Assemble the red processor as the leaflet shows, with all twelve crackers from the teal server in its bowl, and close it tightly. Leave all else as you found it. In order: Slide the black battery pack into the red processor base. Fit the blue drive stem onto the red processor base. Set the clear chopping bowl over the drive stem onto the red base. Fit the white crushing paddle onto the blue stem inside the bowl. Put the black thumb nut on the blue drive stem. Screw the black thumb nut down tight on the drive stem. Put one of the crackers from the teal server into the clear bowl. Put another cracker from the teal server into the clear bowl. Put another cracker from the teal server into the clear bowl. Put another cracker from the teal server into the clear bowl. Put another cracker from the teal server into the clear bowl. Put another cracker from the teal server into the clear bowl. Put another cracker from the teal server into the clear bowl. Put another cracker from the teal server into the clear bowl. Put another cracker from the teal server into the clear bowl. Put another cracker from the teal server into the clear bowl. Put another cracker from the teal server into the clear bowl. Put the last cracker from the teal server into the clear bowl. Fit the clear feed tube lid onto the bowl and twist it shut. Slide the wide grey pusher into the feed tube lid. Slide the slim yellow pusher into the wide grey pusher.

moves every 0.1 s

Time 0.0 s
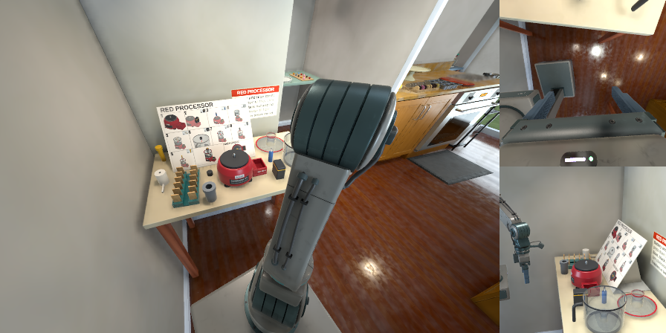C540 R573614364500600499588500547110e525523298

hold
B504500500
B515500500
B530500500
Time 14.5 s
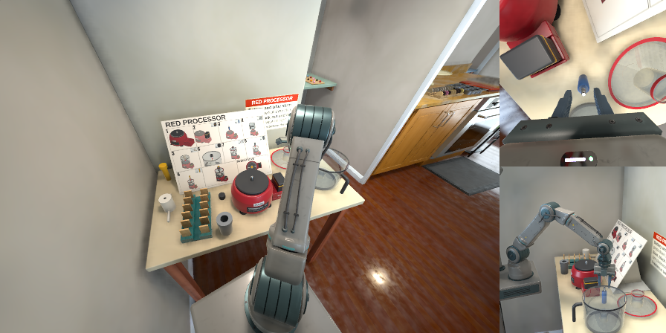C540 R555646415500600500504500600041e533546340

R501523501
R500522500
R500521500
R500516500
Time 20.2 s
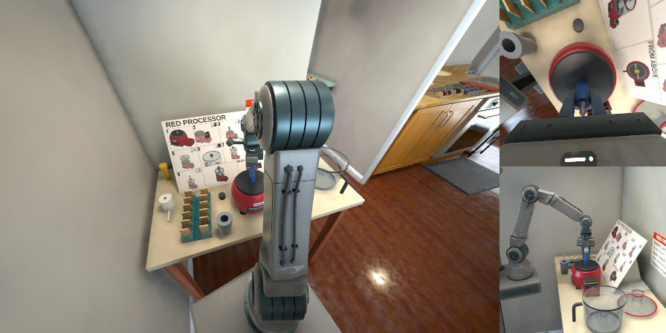C540 R502626385501600500504500600026e513525309

R500503500
R500500499
R500499499
hold
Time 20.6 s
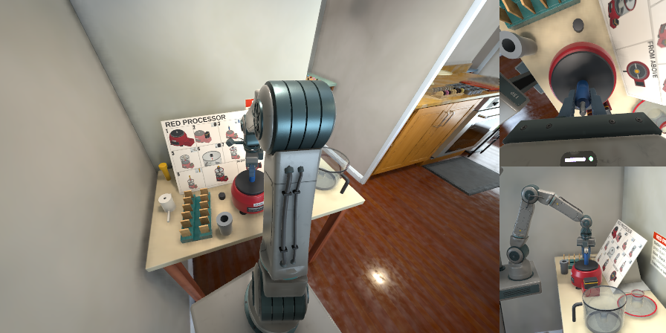C541 R502625384501600500504500600026e513525307

hold
hold
R501498500500500500510
hold
R500499500
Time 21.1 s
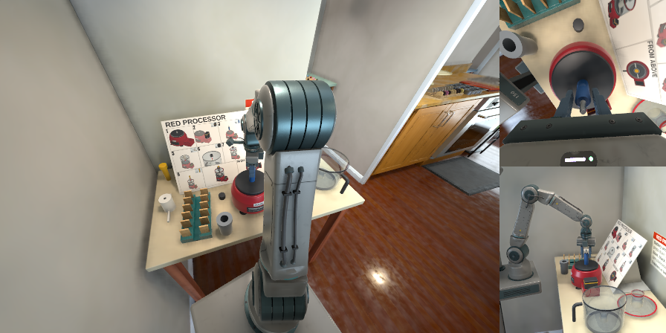C540 R502625384501600500504500600036e513524307

hold
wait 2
R500486500
R500473500
R501466500500501500500
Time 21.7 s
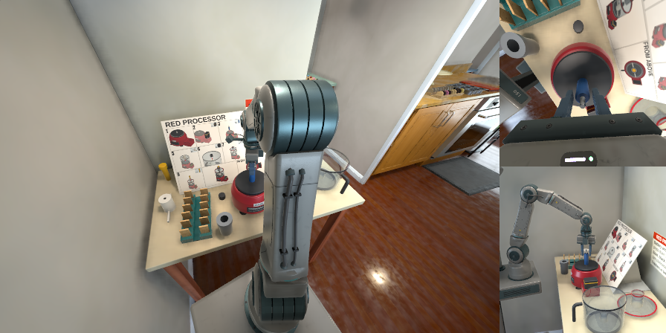C540 R502620384501600500504500600036e513524305

R504471500500502500500
R514483504500505500500
R526495508500509500500
R540504512501514500500
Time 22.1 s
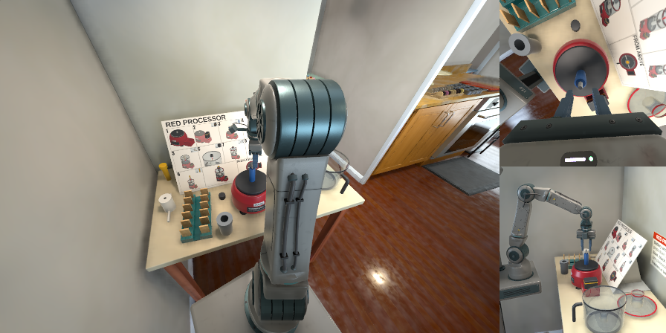C540 R507612385501600500511500599036e514523303

R549508515501517500490
R554508515501519500500
R554508516501519500500
R553509516501519500500
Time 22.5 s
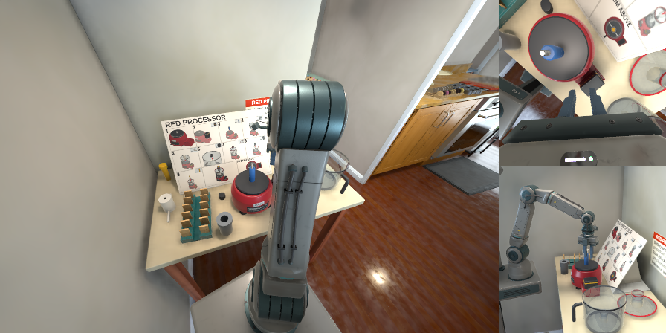C540 R528615391501600501535499594026e518525308

R553510516501519499500
R554511516501519499500
R554512515501518499500
R553513515501518499500
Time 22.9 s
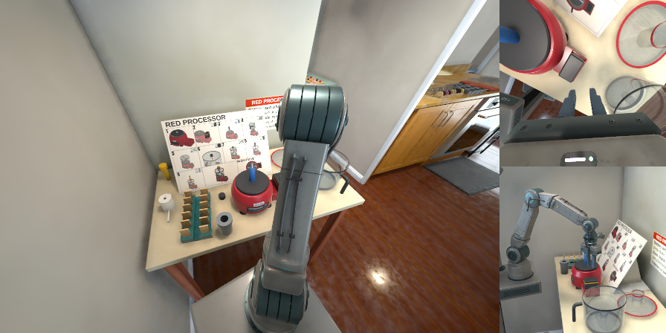C540 R550619397502600502559498581026e524529318

R552515515501519499500
R549517514501519499500
R545517513501517499500
R535514510501513499500
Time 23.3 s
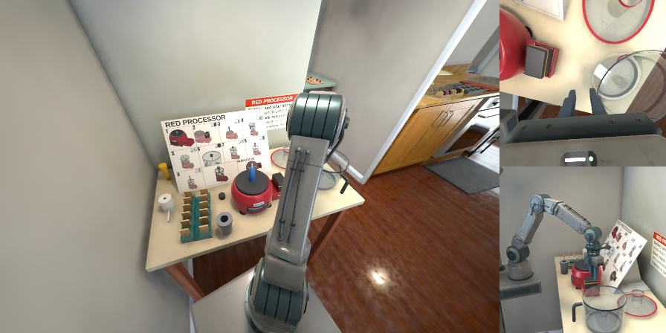C540 R570626402503600502577496563026e531536328

R523511507501509500500
R511506503
hold
R500499500
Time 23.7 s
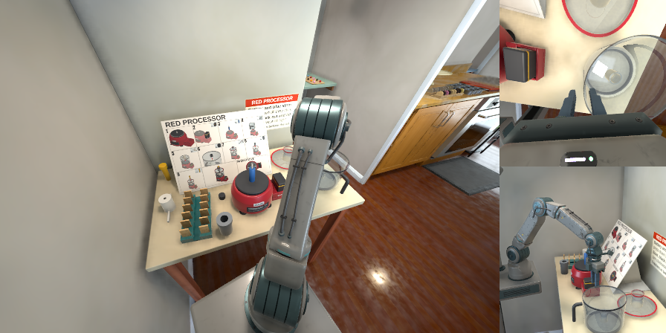C540 R576629404503600502582496557026e534539331

hold
hold
hold
R504501499500500499500
R508504498
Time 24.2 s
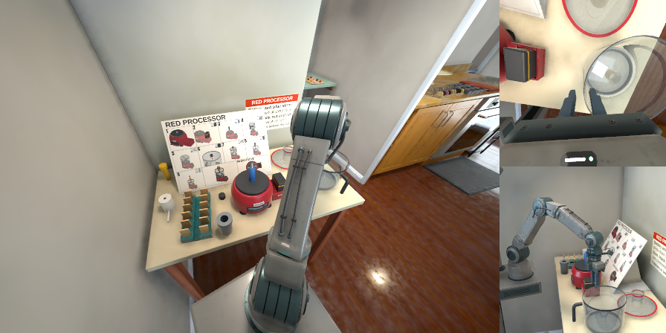C540 R577629404504600503582495557026e534539331

R508512497
R506519498
R502523499
R501522500
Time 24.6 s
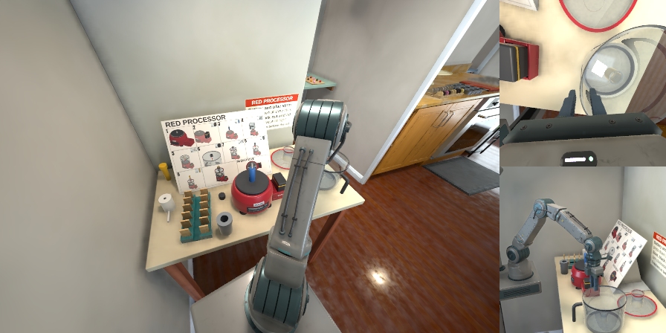C540 R579636403504600502582495557026e535540333

R500517500
R500512500
R500506500
R500503500
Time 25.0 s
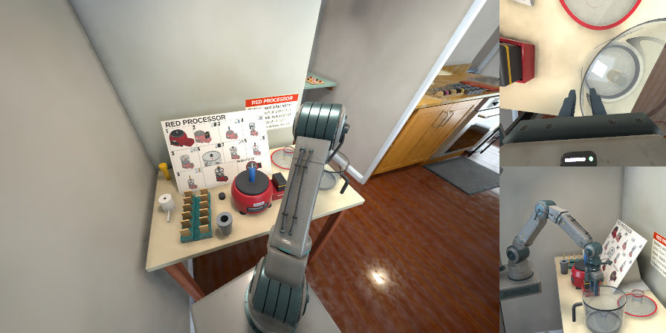C540 R579641403504600502582495557026e536542335

hold
hold
R500500500500500500474
hold
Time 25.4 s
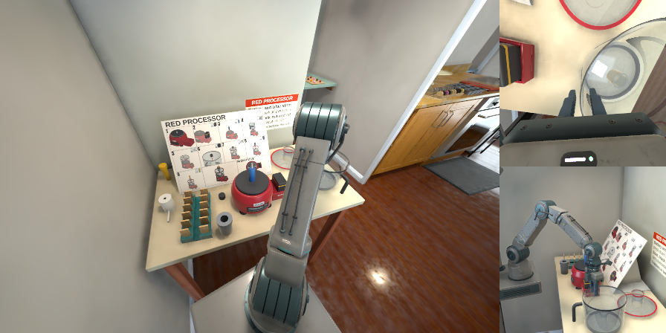C540 R579641403504600503582495557024e536542335

hold
hold
hold
hold
R496489498500498499500
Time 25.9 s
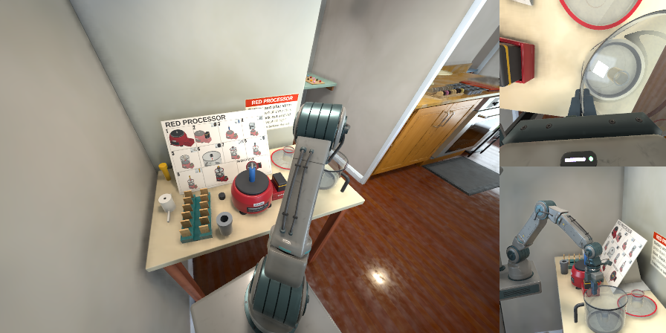C540 R579641403504600502582496557003e536542335

R491477495501496499500
R483462491501492499500
R477454486501489499500
R473450484500488499500
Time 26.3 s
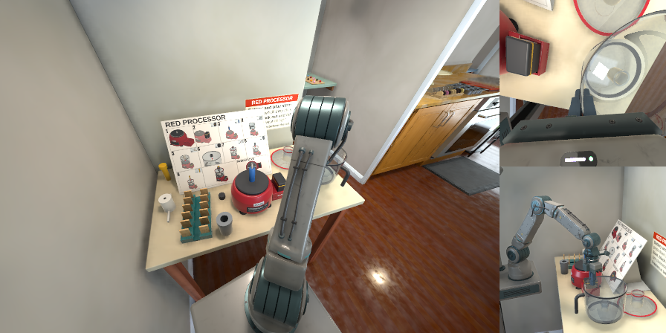C541 R573629400504600503576495565003e532535327

R471450483500487499500
R469452482500487500500
R467453482501487500500
R466455480501488499500
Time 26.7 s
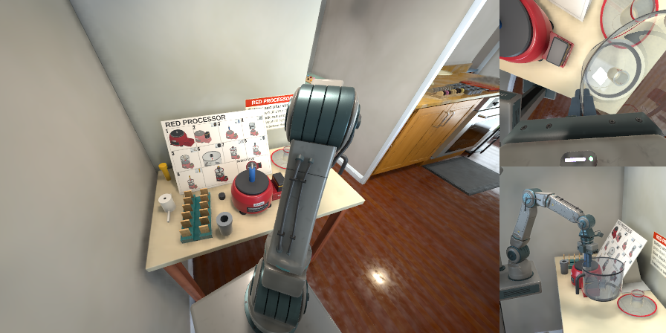C540 R561609393503600504563495577003e525527312

R464457479501487499500
R462459478500487500500
R460462477500487500500
R457466476500487500500
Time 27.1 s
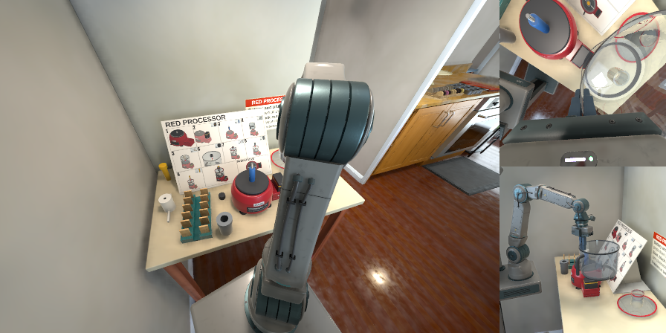C540 R545592384503600504548495588003e519522298

R455469474501487500500
R454472474501487500500
R453477473501488500500
R451483472500488500500
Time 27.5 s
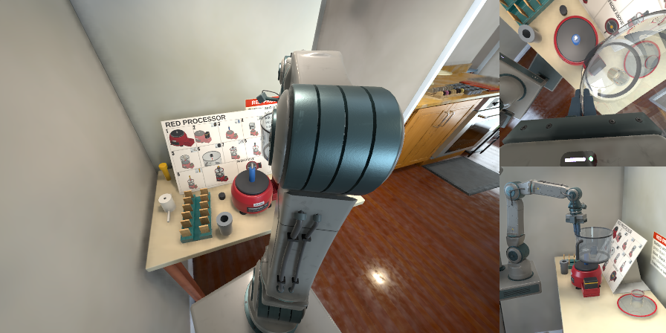C540 R526581374502600505531495595003e515520284

R450488471500488500500
R450495472501487500500
R453501473501488500500
R464505479500491500500
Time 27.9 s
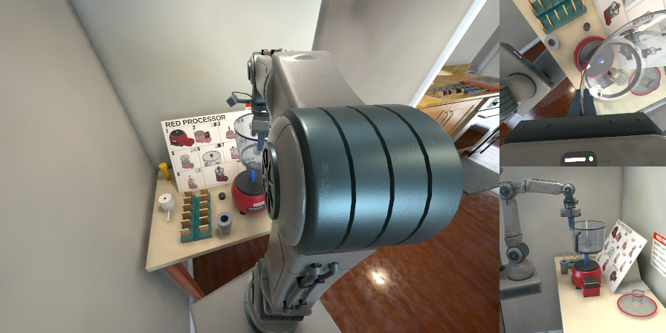C540 R506579363501600505514495599003e513520272

R476506487500494500500
R489504495
hold
hold
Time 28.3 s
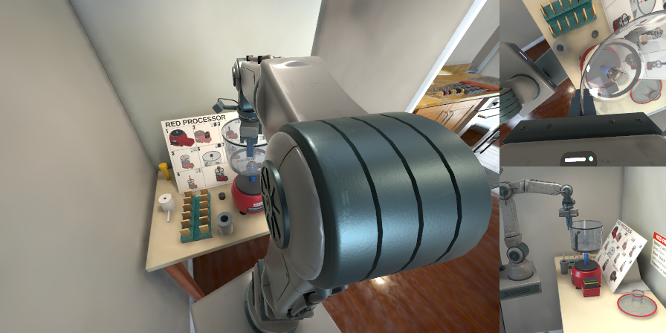C540 R500581359501600504509495600003e513520269

hold
hold
hold
R503500500
R505504501502500500500
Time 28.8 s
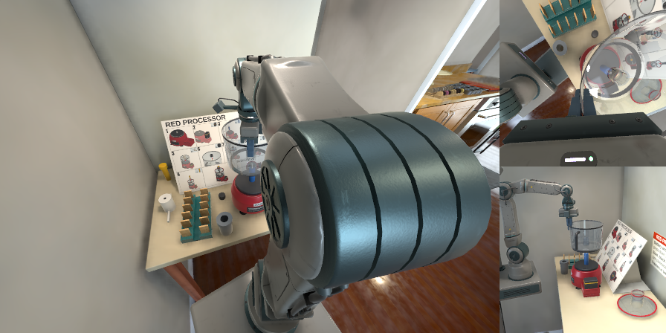C540 R500581359501600505509495600003e513520269

R505513501
R503522501
R501527501
R501527501
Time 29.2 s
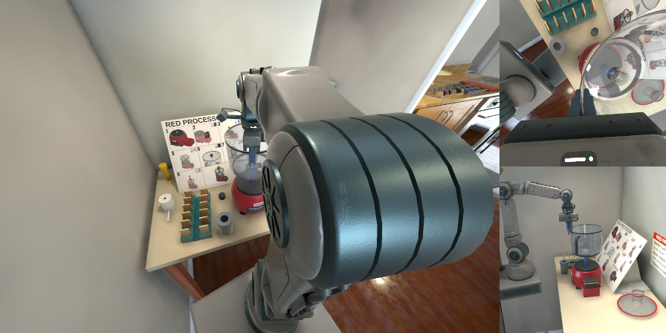C540 R501589360501600506509494599003e513520269

R500522500
R500515500
R500507500
hold
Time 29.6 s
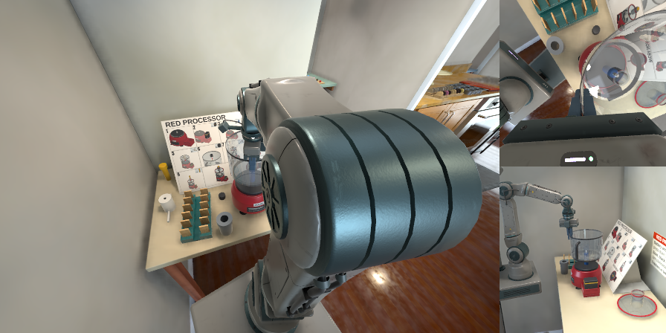C540 R502596360501600505509494599003e513520271

hold
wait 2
R500508500
R500517500
R500523500
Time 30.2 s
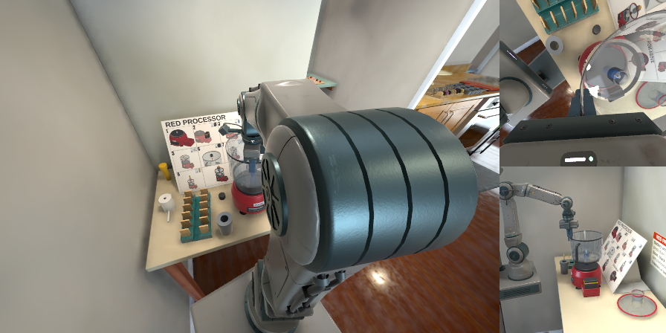C540 R501599359501600506509494599003e513520271

R500523501
R501522500
R501520500
R500515500
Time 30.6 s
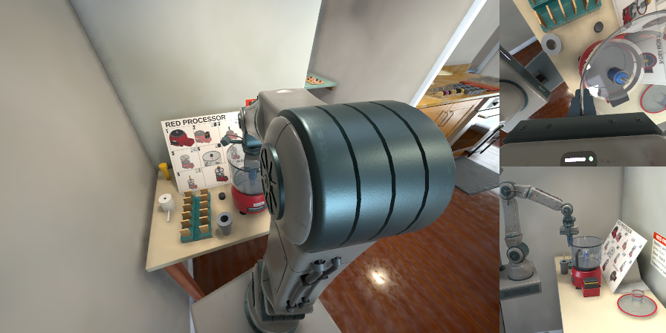C540 R502609360501600506508494599003e513520274

R500510500
R500505500
R500502500
hold
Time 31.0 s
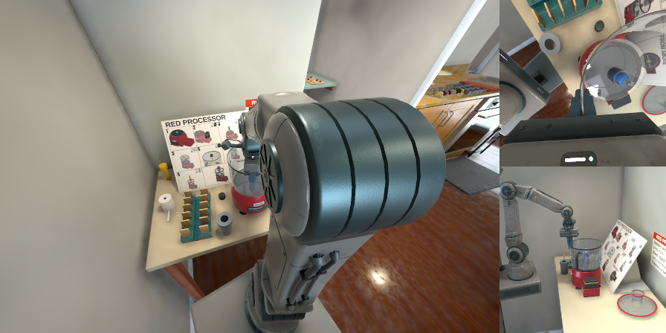C540 R501611360501600506509494599003e513520275

hold
hold
R494501500500507500500
R488501501500514500500
R484501502500518500500
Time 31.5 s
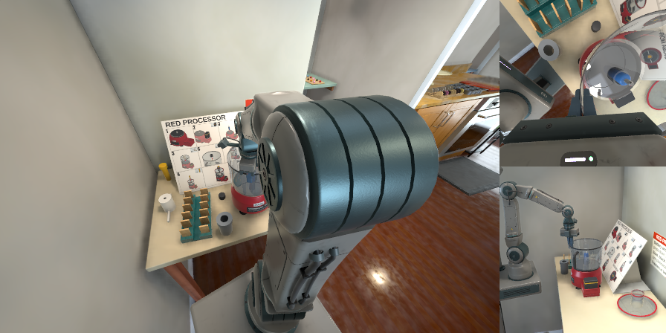C540 R499611360502600505521495598003e513520276

R484502503501519500500
R483502504501520500500
R483501506500521501500
R483502508500521501500
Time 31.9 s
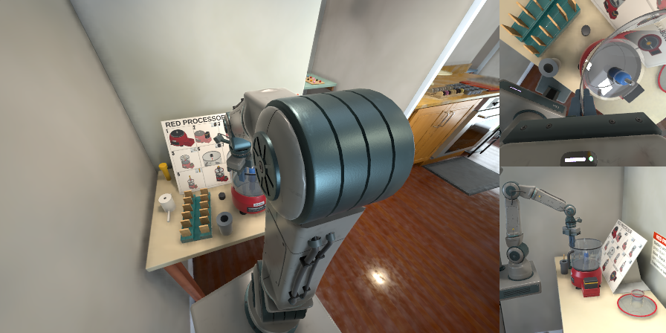C540 R492611362503600504548495588003e512520279

R483501509500521501500
R484502510501521500500
R485502511501521500500
R486502512501520500500
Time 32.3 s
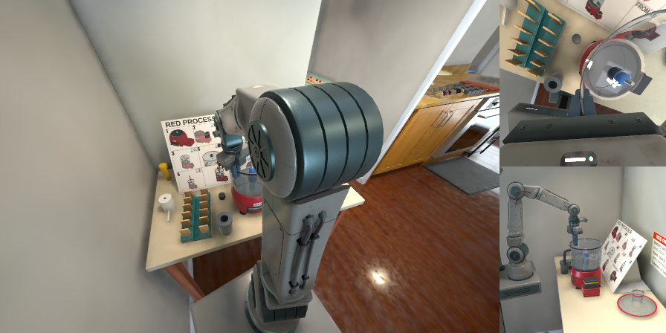C540 R486611366505600504571494570003e511520285

R488501512500519501500
R490502511500516501500
R492502510500514500500
R494503507501512499500
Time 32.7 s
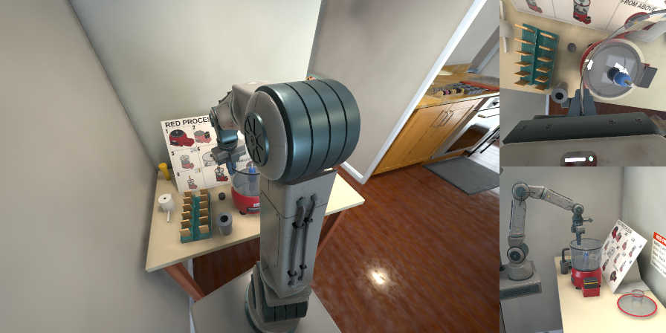C540 R482611370504600502585495553003e510521291

R496502504501509499500
R497502503501507499500
R497502502501506499500
hold
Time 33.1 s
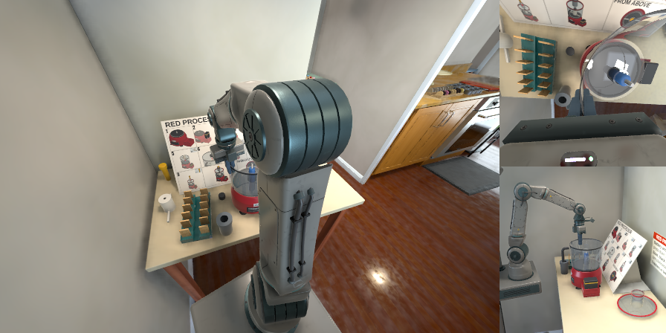C541 R481611372504600502589495546003e509521294

R499502500501502499500
hold
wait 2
R498502501501504499500
R497502503501507499500
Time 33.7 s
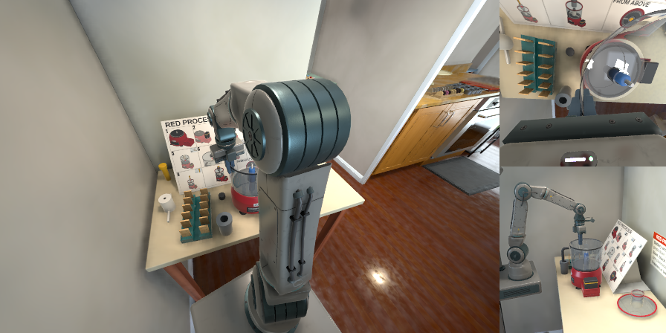C540 R480611372504600502590495544003e509521295

R497502504501508499500
R497502503501507499500
hold
hold
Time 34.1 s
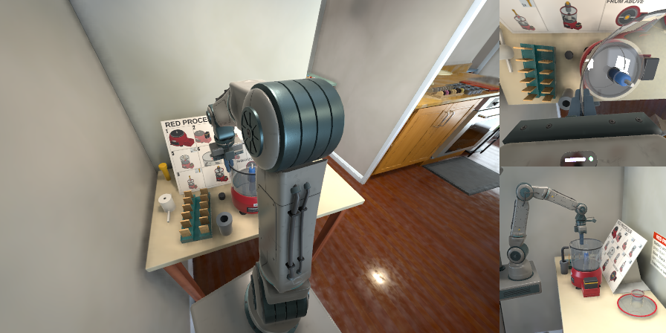C541 R480611374505600502593495536003e509522296

hold
R502502493501494499500
R506502488501486499500
R509502484501481499500
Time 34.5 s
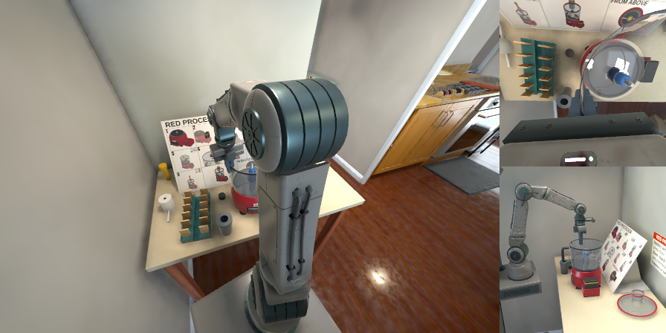C540 R481611372504600502589495545003e509521294

R510502485501481499500
R511502486501481499500
R512502487501481499500
R514502487501480499500
